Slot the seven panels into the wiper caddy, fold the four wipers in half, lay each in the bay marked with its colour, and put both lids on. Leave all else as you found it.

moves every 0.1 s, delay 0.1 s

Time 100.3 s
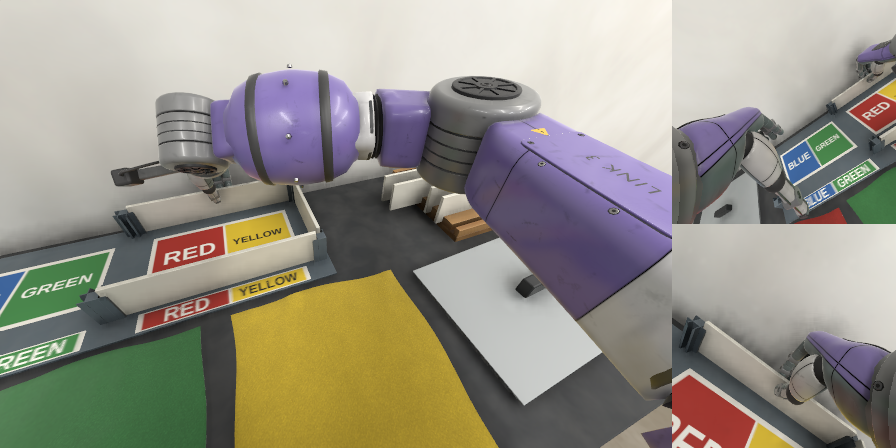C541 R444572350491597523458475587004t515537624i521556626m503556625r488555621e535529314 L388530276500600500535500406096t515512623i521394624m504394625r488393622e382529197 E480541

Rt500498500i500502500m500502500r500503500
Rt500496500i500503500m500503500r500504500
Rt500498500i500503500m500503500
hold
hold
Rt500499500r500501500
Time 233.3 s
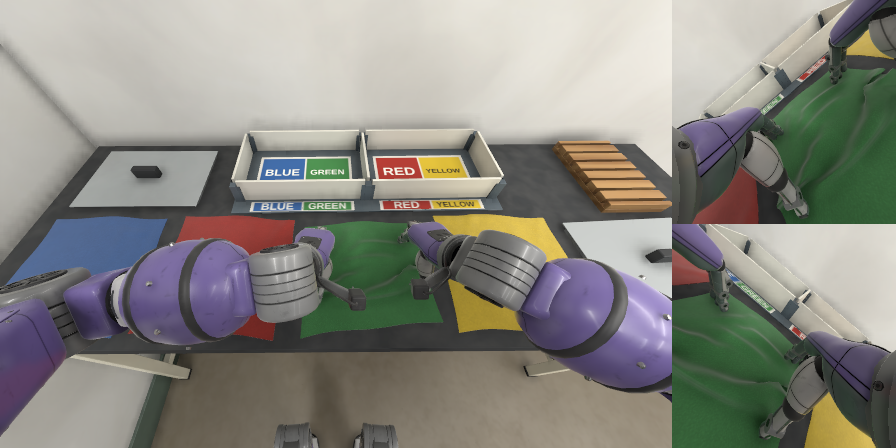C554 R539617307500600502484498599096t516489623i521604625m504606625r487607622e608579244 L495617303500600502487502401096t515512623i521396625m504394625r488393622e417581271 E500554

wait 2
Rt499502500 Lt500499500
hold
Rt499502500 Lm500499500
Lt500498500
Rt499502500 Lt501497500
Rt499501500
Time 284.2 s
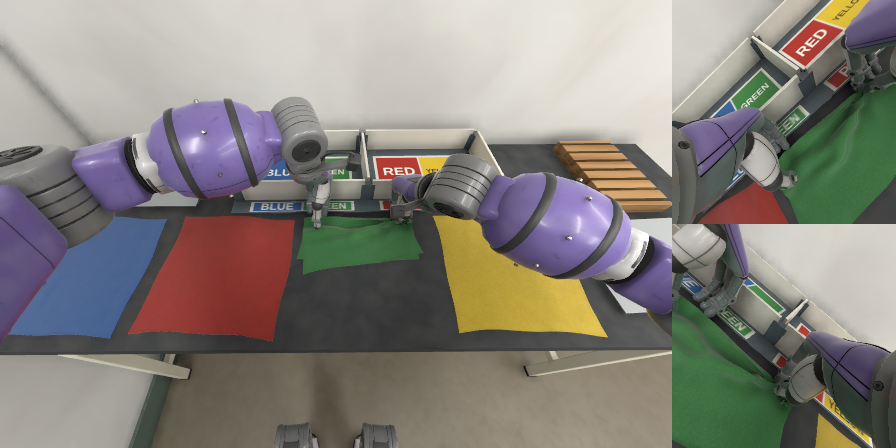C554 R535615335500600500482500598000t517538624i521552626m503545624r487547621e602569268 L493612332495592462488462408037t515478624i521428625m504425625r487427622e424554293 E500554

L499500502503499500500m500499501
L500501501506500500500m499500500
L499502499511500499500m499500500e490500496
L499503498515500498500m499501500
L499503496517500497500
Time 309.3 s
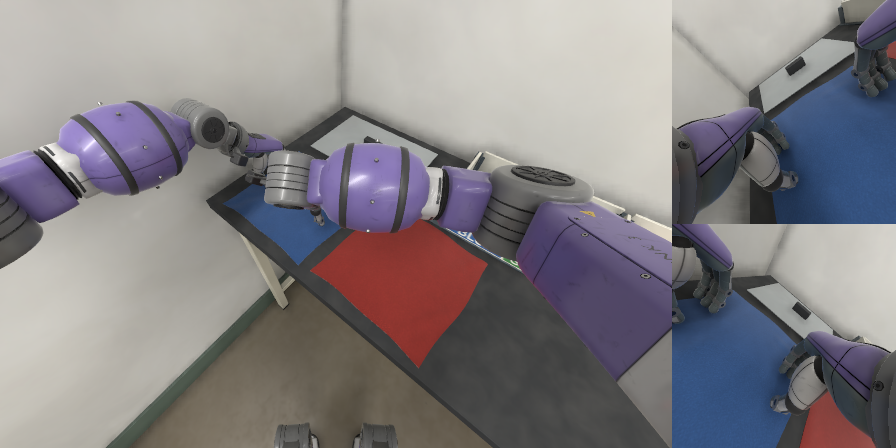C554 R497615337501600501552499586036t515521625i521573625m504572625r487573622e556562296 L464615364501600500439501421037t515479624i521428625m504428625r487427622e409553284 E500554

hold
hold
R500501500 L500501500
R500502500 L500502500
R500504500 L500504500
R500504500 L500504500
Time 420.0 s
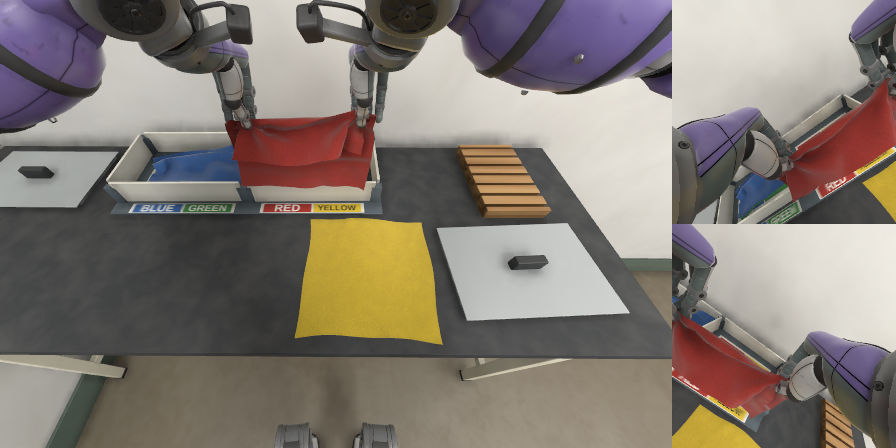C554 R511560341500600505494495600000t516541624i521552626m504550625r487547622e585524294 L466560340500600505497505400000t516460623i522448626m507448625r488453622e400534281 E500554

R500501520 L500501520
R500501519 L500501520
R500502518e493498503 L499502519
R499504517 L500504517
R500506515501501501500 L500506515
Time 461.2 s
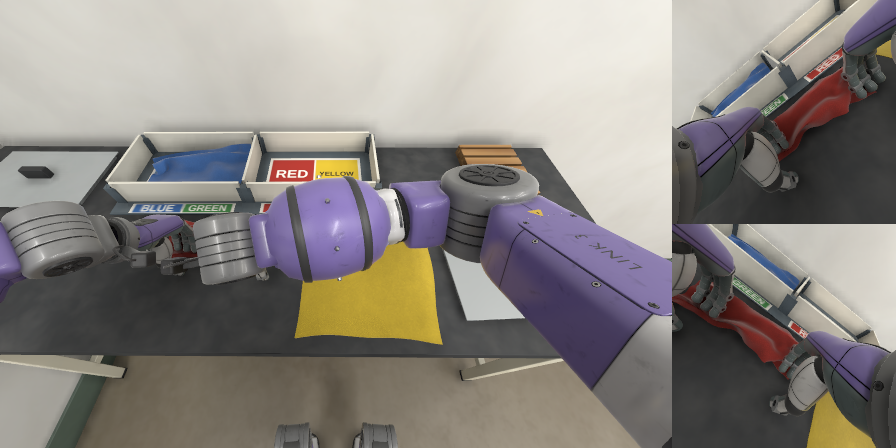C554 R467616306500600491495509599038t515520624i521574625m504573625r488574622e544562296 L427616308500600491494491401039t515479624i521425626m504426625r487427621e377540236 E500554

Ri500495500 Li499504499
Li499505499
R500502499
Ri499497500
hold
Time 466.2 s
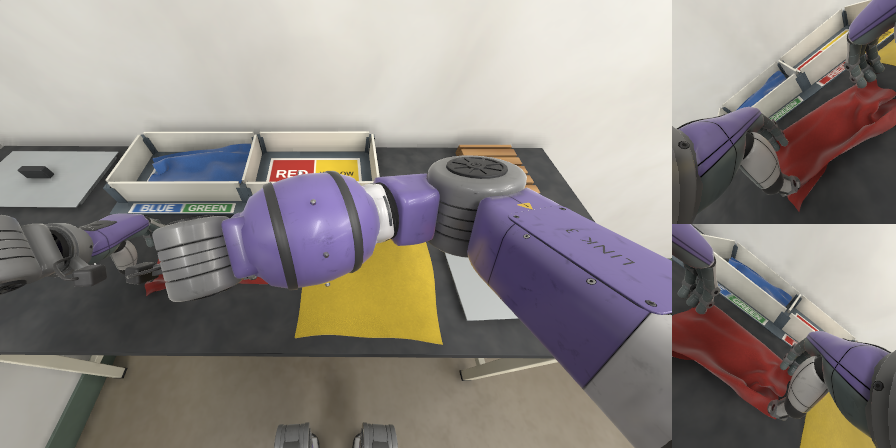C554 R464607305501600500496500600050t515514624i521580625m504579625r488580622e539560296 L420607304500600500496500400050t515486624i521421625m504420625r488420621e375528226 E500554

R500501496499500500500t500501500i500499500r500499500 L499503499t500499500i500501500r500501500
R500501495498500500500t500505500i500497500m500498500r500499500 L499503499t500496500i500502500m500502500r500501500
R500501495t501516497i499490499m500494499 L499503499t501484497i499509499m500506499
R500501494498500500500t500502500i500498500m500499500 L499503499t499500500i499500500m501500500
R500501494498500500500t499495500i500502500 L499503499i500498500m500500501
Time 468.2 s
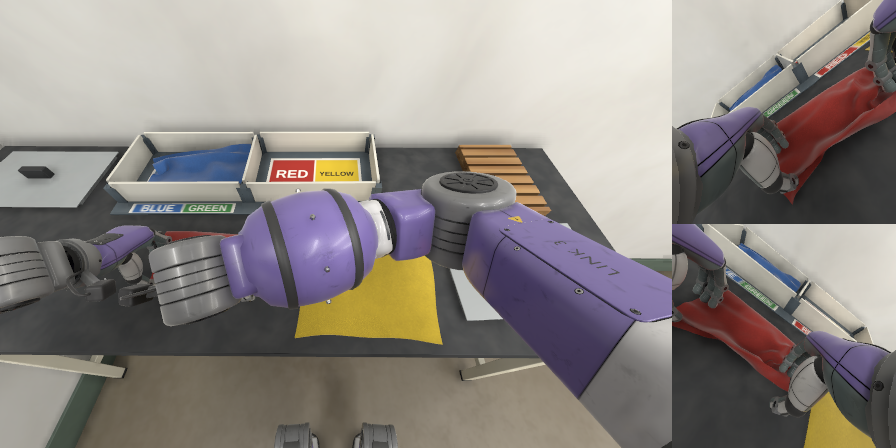C554 R464611295500600490497510599041t515519624i521575625m504575625r488576622e538564294 L419614302500600501496501400042t515482624i521425625m504425626r488424622e375530226 E500554

R500506499 L500504500
R500506500 L500504500
R500506499 L500503500
R500506499 L500503500
R500505499e502507497 L500503500
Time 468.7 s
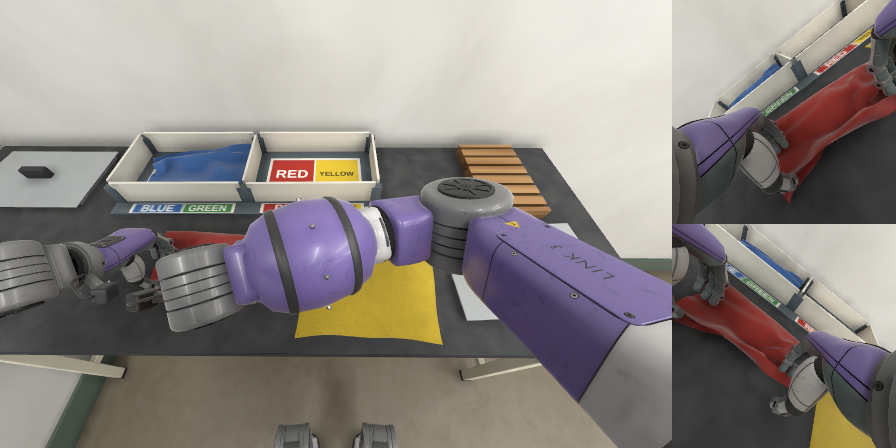C554 R464614294500600490497510599041t515519624i521575625m504575625r488576622e538565294 L419616302500600501496501400042t515482624i521425625m504425626r488424622e375530227 E500554

R500503500e502507497
hold
hold
hold
R500501500
R500502500 L500501500
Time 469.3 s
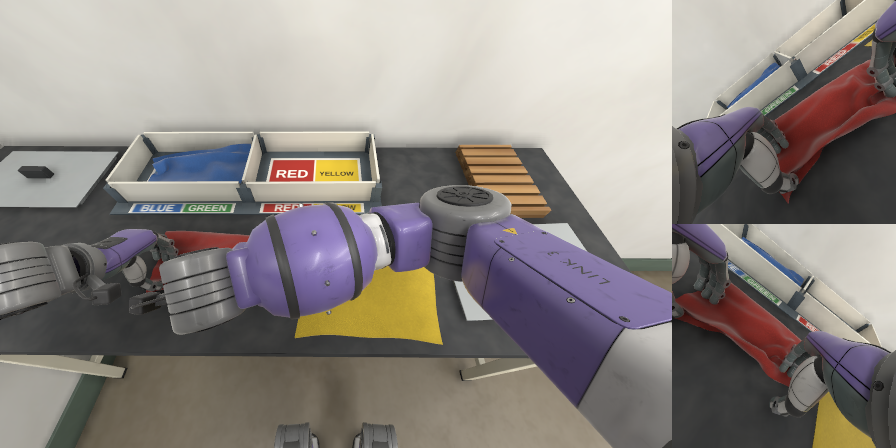C554 R464616294500600490497510599041t515519624i521575625m504575625r488576622e539567293 L419616302500600501496501400042t515482624i521425625m504425626r488424622e375531227 E500554

R500503500 L500503500
R500503499 L500503500
L500503500
R500502499 L500503500
R500503498 Lt501499501m500499500
R500503496
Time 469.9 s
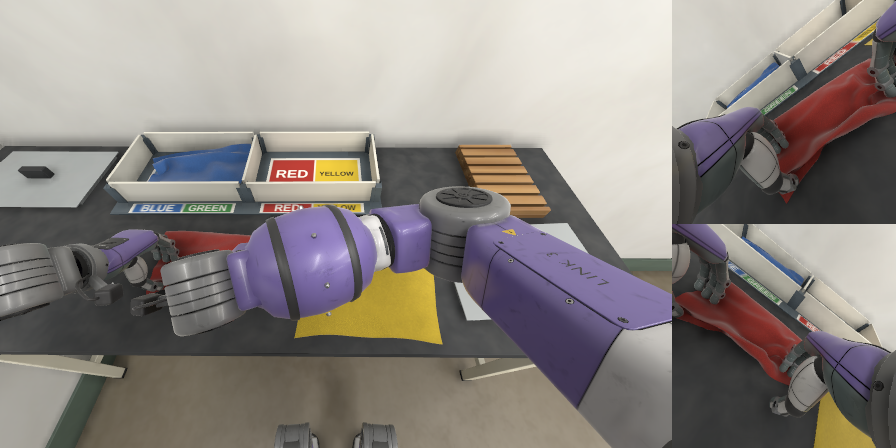C554 R464616294500600491497509600041t515519624i521575625m504575625r488576622e538568293 L419617303500600501496501400042t515482624i521425625m504425625r488424622e375531227 E500554

R500502493m500499501
R500502491 Lt501499500
R500503490
R500503490m500495500 L500502500
R500503490m500493499
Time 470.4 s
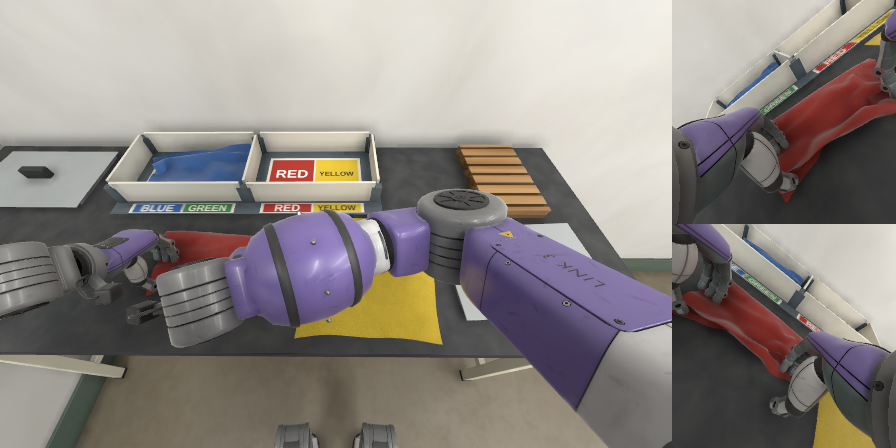C554 R464616292500600492497508600044t515519624i521575625m504580626r488576622e538568292 L419617302500600500496500400042t514482624i521425625m504425625r488424622e375531227 E500554

R500502490m500492499
R499502490m500491499
R499501491 Lt502499500
R499501491
R500501492
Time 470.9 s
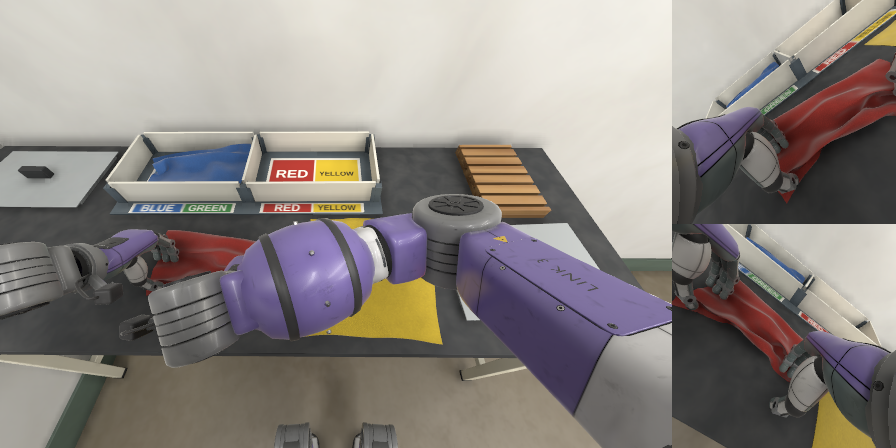C554 R464616288500600491497509600041t515519624i521576625m504573625r488576622e537570291 L419617302500600500496500400042t514482624i521425625m504425625r488424622e375531227 E500554

R500502492m500502500
R500502492i500497500m500504500
R500502492
Ri500494500 Lt502498500
Ri500493500
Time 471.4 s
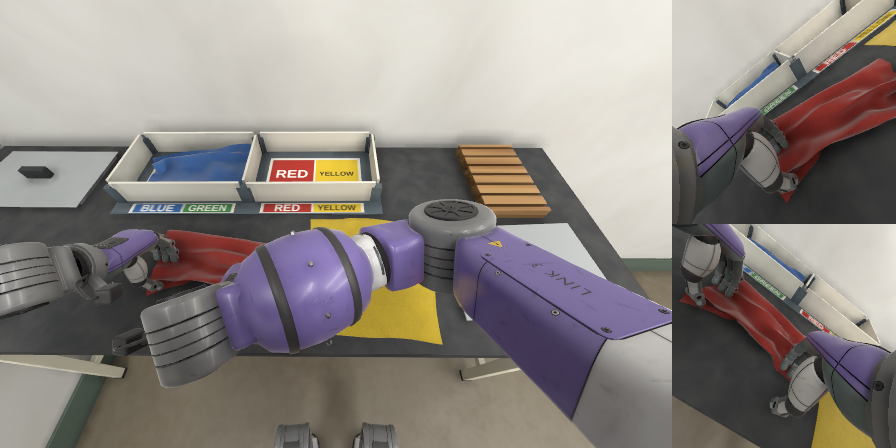C554 R464616285500600491497509600043t515519624i521579626m504574625r488576622e536571290 L419617302500600500496500400042t515482624i521425625m504425625r488424622e375531227 E500554

Ri500492499 L500502500
Ri500491499
R500499500500500500500t500502500i500497499r500496500
R500497500t501513498i500494499m500496499r500495500
R499494500500499500500t500501500i500500501m500500501r500498500
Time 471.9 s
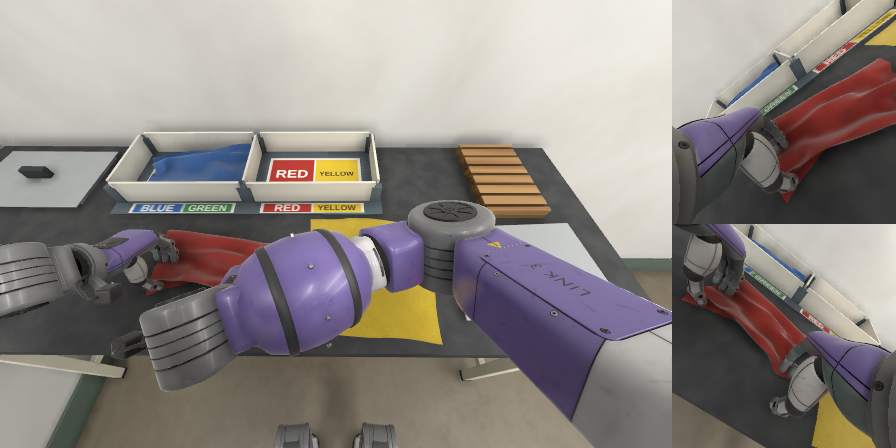C554 R464616284500600491497509600041t515519624i521575625m504575625r488576622e536571290 L419617302500600500496500400042t515482624i521425625m504425625r488424622e375531227 E500554

R499490502500499499500t501511498i500493499m500496499r500496500
R500489505502500499500t500495501i500500501m500499500r500501500 Lt503498500
R500491510503500500500i500501500m500499500
R500494515503500500500
R500496518503500500500r500501500
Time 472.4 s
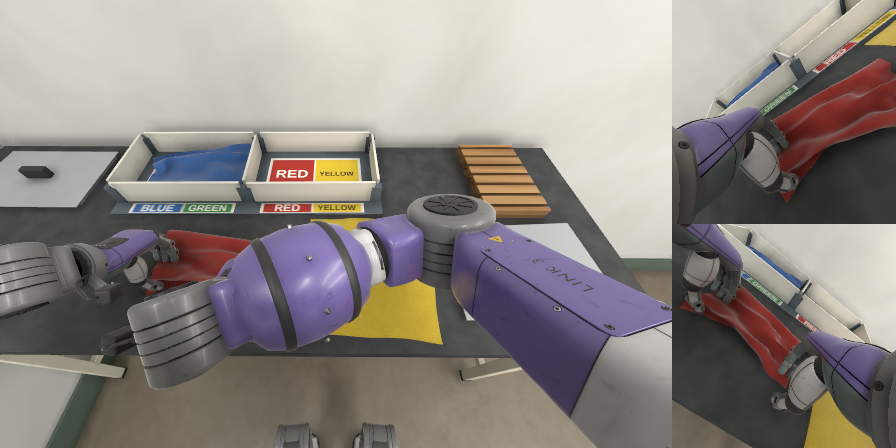C554 R464612286500600494496506600033t515524624i521571625m504572625r488572622e535569291 L419617302500600500496500400042t515481624i521425625m504425625r488424622e375531227 E500554

R500498518503501500500
R500499517503501500500
R500499515
R500499511502500500500
R499499507e501495503
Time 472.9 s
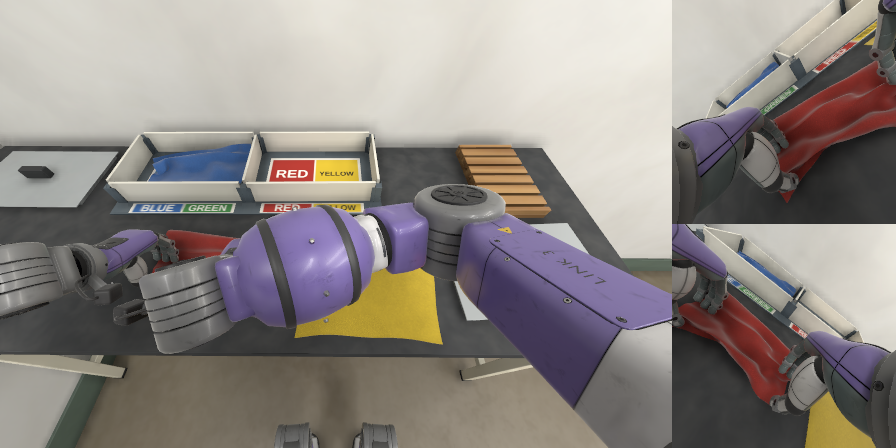C554 R464611295501600498497502600036t515521624i521573625m504572625r488573622e537567293 L419617302500600500496500400042t515482624i521425625m504425625r488424622e375531227 E500554

R499500503
hold
hold
hold
R500503500
R499507501
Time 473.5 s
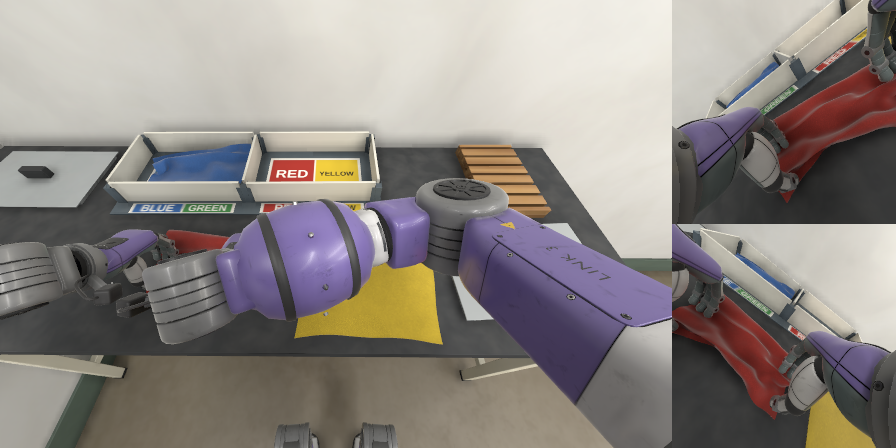C554 R464610297501600500497500600036t515521624i521573625m504572625r488573622e537565293 L419617302500600500496500400042t515481624i521425625m504425625r488424622e375531227 E500554

R499511501501501500500 L500502500499500500500m500501500
R498512501e500511494
R498511500e501513493 L500502501499499500500
R499509501500500501500e502512493 L500502500499499500500
Lt501499500
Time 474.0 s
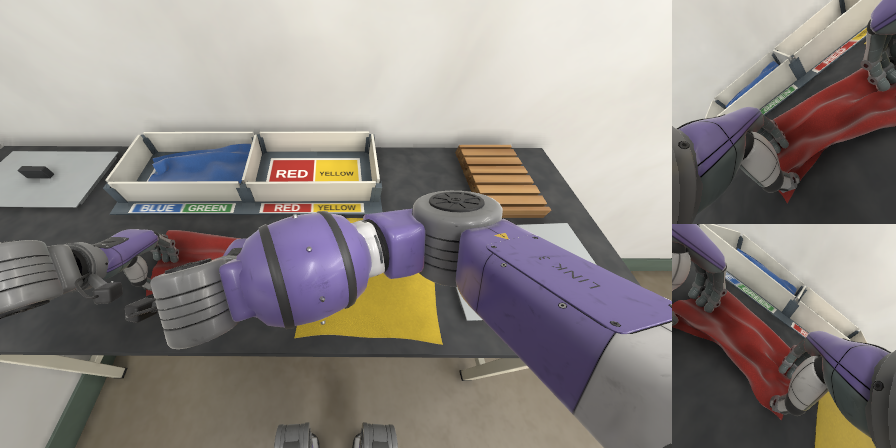C554 R463615297501600500498500600036t515521624i521573625m504572625r488573622e537569291 L419617302500600500496500400042t516481624i521425625m504425625r488424622e375531228 E500554

R500502500 L500502500499500500500
hold
Lt499500500
Li500500501
hold
Li500499501
R499502500 Lt499501500
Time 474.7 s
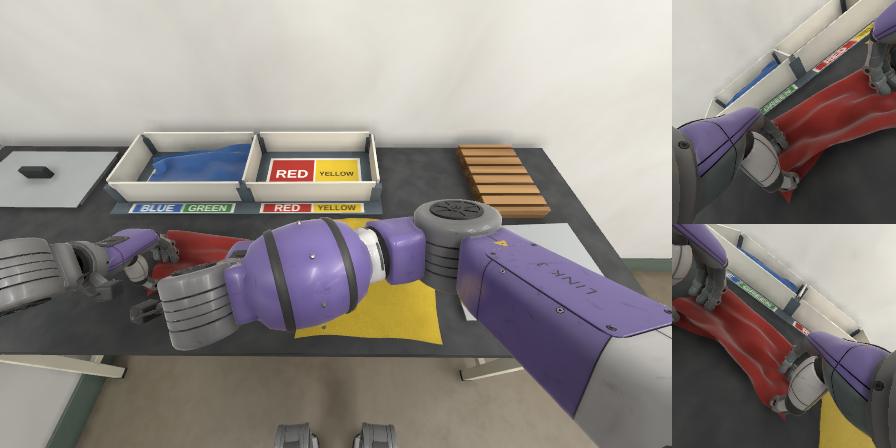C554 R463616297500600500498500600036t515521624i521572625m504572625r488573622e537571290 L419617303500600499496499400040t516481624i521426626m504425625r488424622e375532228 E500554

R499503500 Lm499499500
R500504500 L500503499
R500504500 L500504499i500498500
Lm500500501
hold
hold
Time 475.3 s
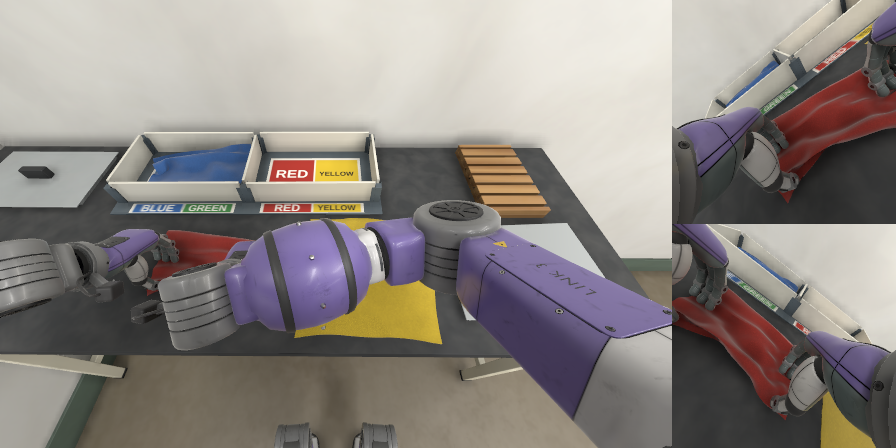C554 R463617297499600500498500600036t515521624i521572625m504572625r488573622e537571290 L419617303500600499496499400041t515481624i521425626m503425625r488424622e375532228 E500554

hold
Li501498500m501500500
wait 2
Rm500501501
hold
Rt501500501 L500503500500500499500m500500501
Rm501501501 L500504500501500499500
hold
L500504499t499500500
R500504501t501499500 Li499500500m500499500
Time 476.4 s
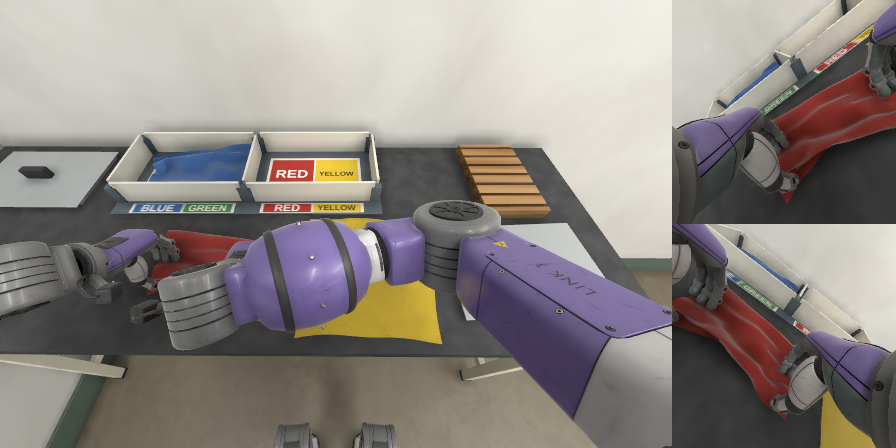C554 R463617297500600500498500600036t515522625i521572625m504572626r488573622e537571290 L419617303500600500497500400042t515482624i522424625m504425625r488424622e375531228 E500554

Li499501500
Rm500501500
Li500501500m500499501
Rt500503500i500498500m500497500r500497500 Lt500498500i500503500m500502500r500503500
Rt500509500i500492500m500491500r500491500 Lt500492500i500508500m500508500r500508500
Rt500503500i500497500m500498500r500495500 Lt500488500i500512500m500512500r500512500
Rt502518496i500493498m500495498r500496500 Lt500494500i500509500m500508500r500504500
Rt503533489i499485495m500492497r500496500 L499504500t501483496i500507498m501505498r500504500
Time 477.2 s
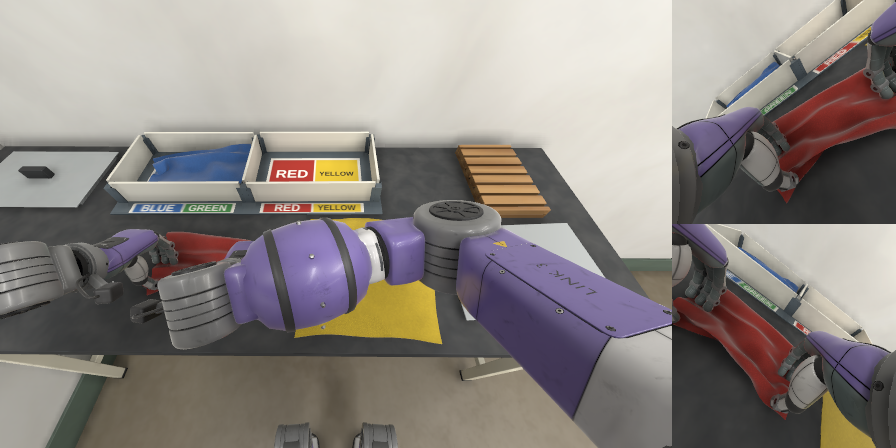C554 R463617297499600500498500600031t514522625i521568625m504568625r488566622e537571290 L419617303500600500496500400033t515480625i521433626m503431626r488434622e375531228 E500554

Rt505541483i499480493m500489496 L499503501t503467490i499514495m501508497r500504500
R500502501t503527487m500491497 Lt504458484i499519493m501511496
R500501500t503518491i500487496m500493498r500497500 L500502501t503471487r500503500
R500502499t503518491 L500501499t503482491i500513495m500506498r500504500
R500503499i499486495m500494498r500497500 L500502499t502485493i500512496m500504499r500504500
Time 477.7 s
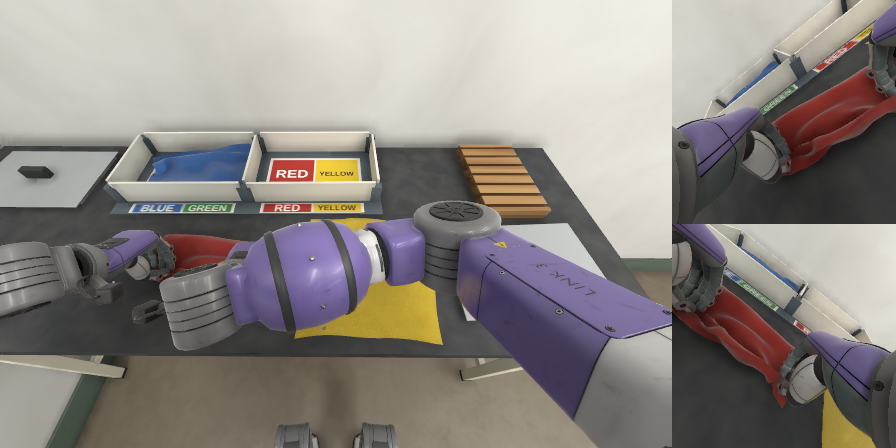C554 R463617297500600500498500600000t516546619i521559623m504560623r488562622e537571290 L419617302500600500496500400000t516456619i520442623m505442622r488438622e376532228 E500554

Rt502515493i499487496m500494499r500497500 L500503500t502489496i500510497m500503500r500504500
Rt501510496i499490497m500496499r500497500 Lt501494499i500508499m500502501r500503500
Rt501506498i500492498m501497500 Lt500499501i500505500m500501501r500503500
Rt500502500i500495499m501498500r500498500 Lt500501502i500503500m500500501
Rt500499501i500497500m500499500 Lt499502502r500503500
Rt500497502i500499501m500500501 Lt499503502i500501500
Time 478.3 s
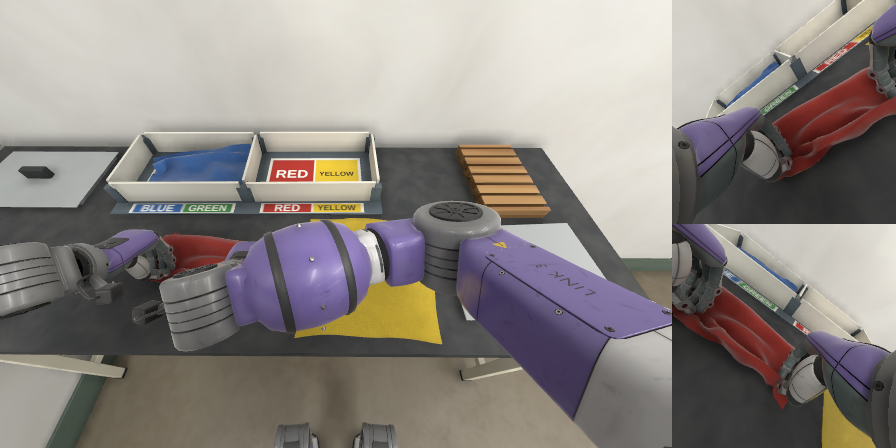C554 R463617297499600501498499600000t516544621i521558624m504559624r488557622e537571290 L419617303500600501496501400000t516457622i521444624m504443624r488445622e375531228 E500554

Rt500496502 Lt500503501r500502500
Rt500496502i500501501r500499500 Lt500504501
R500505499t500496501 Lt500505501i500500501r500501500
Rt500496501r500499500 Li500499501m500500501
Rr500499500
hold
Rt500498501i500501500 Lt500501501i500499500
R500504499497500499500t501509497i500495498m500497499 L500504499498500500500t501491497i500506498m500503499
R500503499496500499500t502521491i500488495m500494498 L500503499496500500500t502479491i499513495m500507497
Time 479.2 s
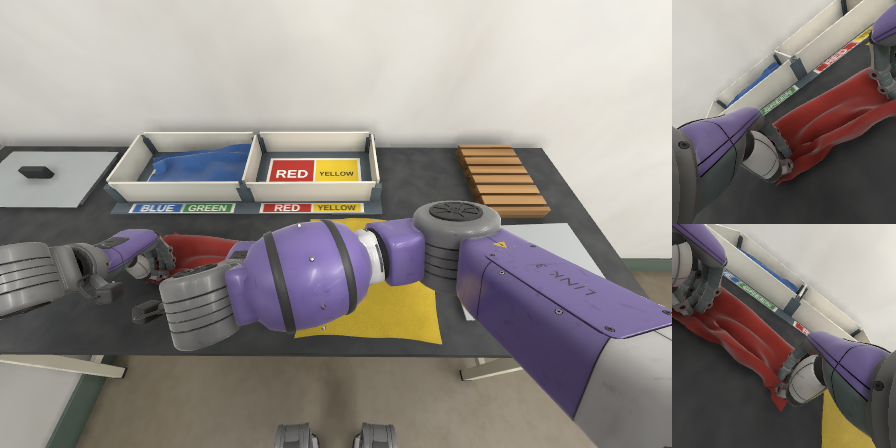C554 R463617297499600501498499600003t516540622i521558624m504558624r488555622e537571290 L419617303500600501496501400002t516460623i521445625m504443625r488447622e375532228 E500554

R500503500496500500500t504529484i499482492m500491496 L500503499496500500500t504470483i499519491m500510495r500501500
R500503499496500500500t504527485 L500503499496500500500
Ri499482492m501491496 L499503499497500501500t504471484i500520491
Ri500481492r500499500 Lt505471484r500501500
R501503499t505527485i500480492 Lm501508497
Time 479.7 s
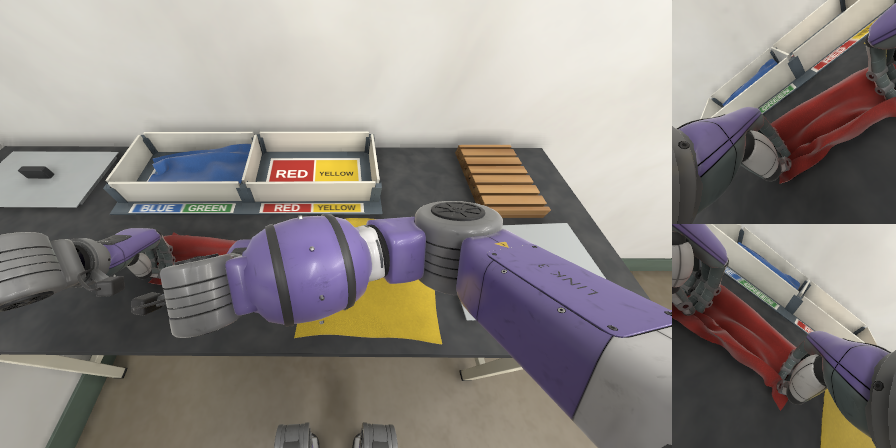C554 R463617297499600496498504600000t515544621i520558624m504557624r488555622e537571290 L419617303500600496496496400000t514458622i518444625m504447623r488448622e375532229 E500554

Rt504527485m500491496r500499500 Lt505470484i500521491
Rr500499500 L500503499r500501500
hold
Rm501491496 Lt504469483i500522490m500508496r500501500
R499502499 L500502499r500501500
R499500499 L500500499m501508496
R499496499t505527485i498480491 L499497499
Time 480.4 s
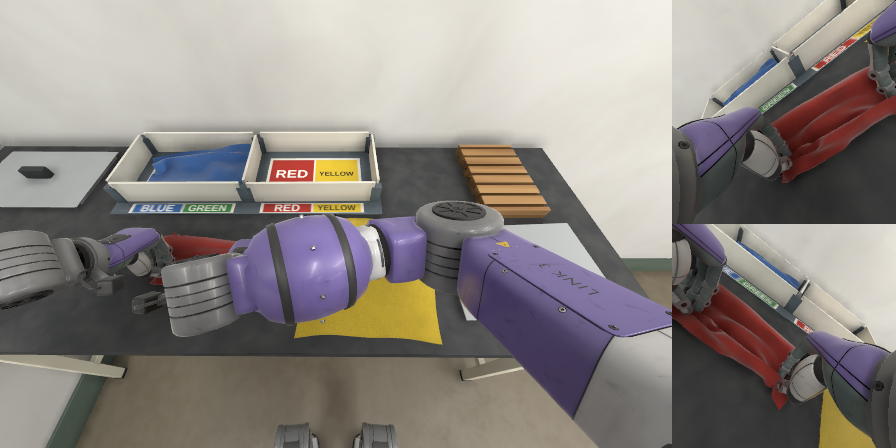C554 R463617297500600496499504600000t515545621i522557625m504556624r488553622e538571290 L419617303500600496496496400000t515458623i519444625m503448623r488450622e375532229 E500554

R499493499m500490496r500499500 L499493500
R500489501 L500489501
R500488504 L501488502
R500487506 L500487503m500508496
R500488507 L500488503
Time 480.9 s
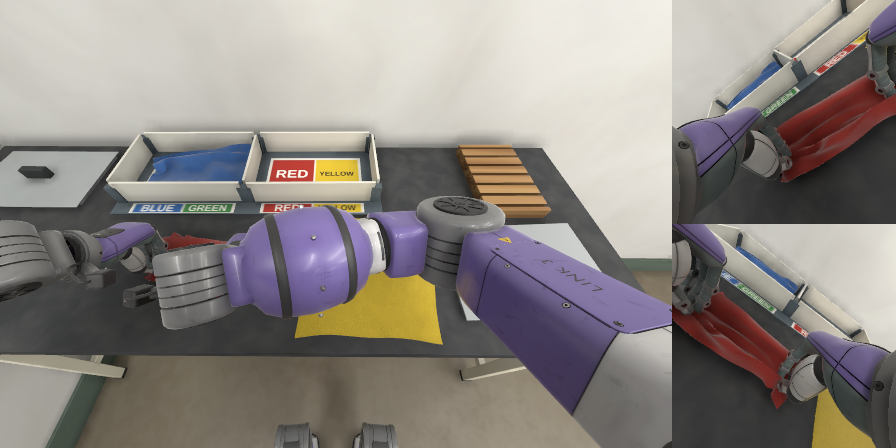C554 R463613298500600496498504600000t515545621i522557625m503555624r488552622e538570291 L419613303500600495496495400000t515458623i519444625m504448624r488450622e375530227 E500554

R500488507 L500487504
R500488507 L500488504
R500489506e500489506 L500489504
R500491505e500486507 L500491503
R500493504e500487507 L500493502
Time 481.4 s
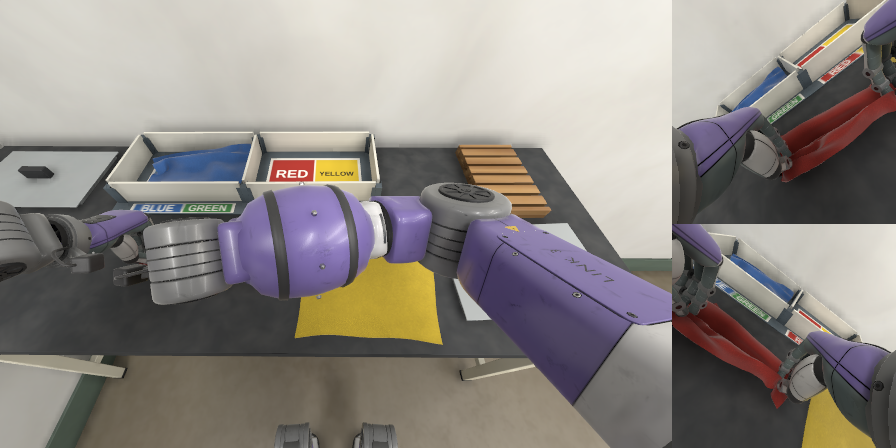C554 R463606301500600496498504600000t515545621i522557625m503555624r488552622e538566293 L419606305500600495496495400000t515458623i519444625m504448624r488450622e375529227 E500554

R500495503e501490505 L500495502
R500498502e500494503
hold
hold
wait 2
R500497501 L500497501
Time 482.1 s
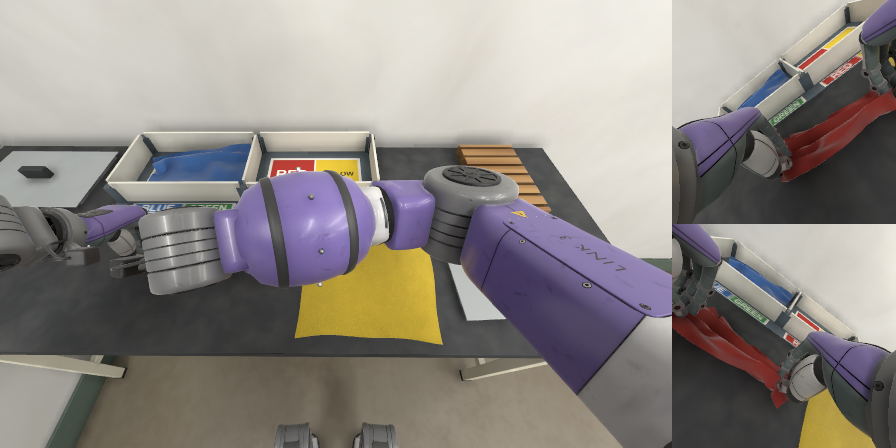C554 R463605302500600496498504600000t515545621i522557625m503555624r488552622e538562295 L419605305500600495496495400000t515458623i519444625m504448624r488450622e375528227 E500554

R501493503 L500493502
R501488505e501486506 L500488504501500500500
R501484507e501477509 L501484505
R501479509501499500500e502471511 L501478507501500500500
R502475511e502468510 L501474508501500500500
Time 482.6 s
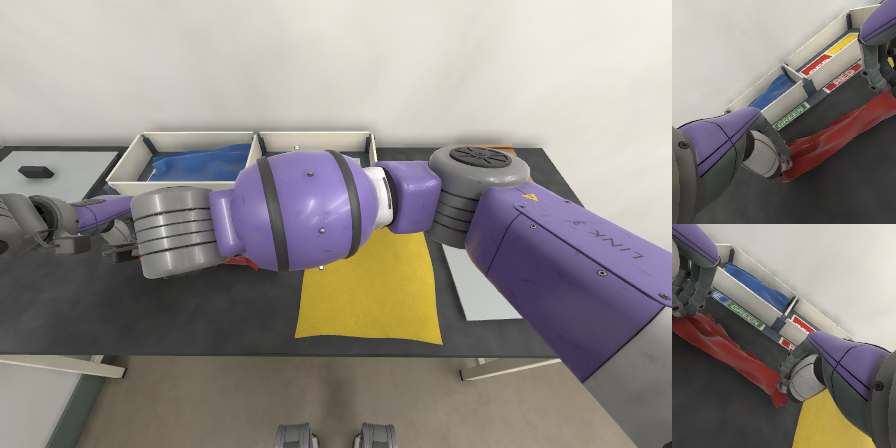C554 R464599305500600496498504600000t515545621i522557625m503555624r488552622e538557297 L419599307500600496496496400000t515458623i519444625m504448624r488450622e375528226 E500554

R502472513502500500500e503463510 L501471509502500500500
R502471513502500500500e503464508 L502471510
R503472513e504465506 L503472511501500499500
R504470513501499500500e505467504 L504470512502500499500
R505471513e508474503 L504470512
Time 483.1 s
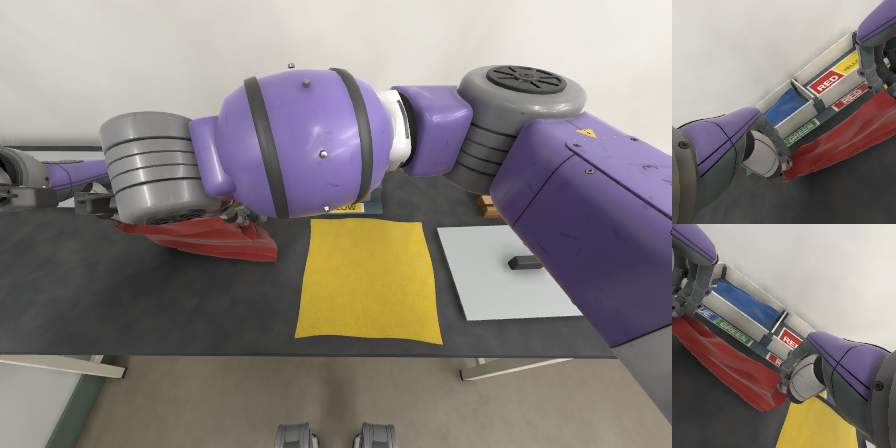C554 R465585311500600499497501600000t515545621i522557625m503555624r488552622e539539302 L420584312500600499496499400000t515458623i519444625m504448624r488450622e376527227 E500554

R506472513501500500500e508481502 L506472511
R508472514501500500500e508484501 L507472512501501500500
R508472514e511478501 L508473513
R509472513501500500500e512472500 L509473513501500500500
R510473514501500500500e512476499 L510474513
